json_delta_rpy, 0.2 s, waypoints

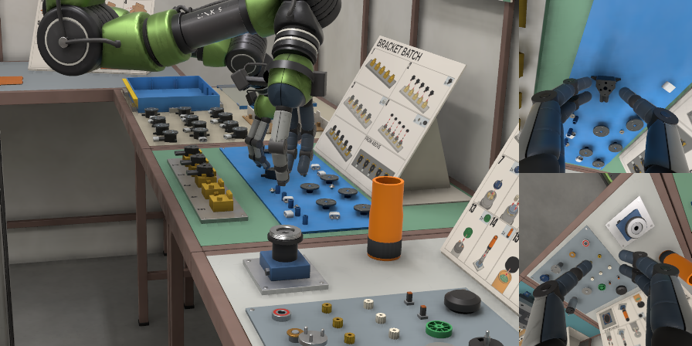R 333 -441 993, 0 0 -100, 55 84 0, 38, tips 0 -28 145, 12 27 147, -12 27 147. L 470 127 845, 0 0 -100, 94 35 0, 39, tips 0 28 145, 12 -27 147, -12 -27 146. Base. Camera 13 -1514 1311, 24 93 -28, 97 -25 2

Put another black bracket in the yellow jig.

{"right": {"thumb": {"thumb_x": 0.0, "thumb_y": -0.3, "thumb_z": 0.1}, "index": {"index_x": 0.0, "index_y": 0.3, "index_z": 0.1}, "middle": {"middle_x": 0.0, "middle_y": 0.4, "middle_z": 0.1}}, "left": {"position": {"x": 0.9, "y": -0.4, "z": -10.5}, "rotation": {"roll": 0.0, "pitch": -0.1, "yaw": 0.6}, "grip": 0.30, "thumb": {"thumb_x": 0.0, "thumb_y": -0.3, "thumb_z": -0.1}, "index": {"index_x": 0.0, "index_y": 0.1, "index_z": 0.1}, "middle": {"middle_x": 0.0, "middle_y": 0.4, "middle_z": -0.1}}, "base": {"forward": 0.1, "left": 0.1, "turn_left": 0.0}}
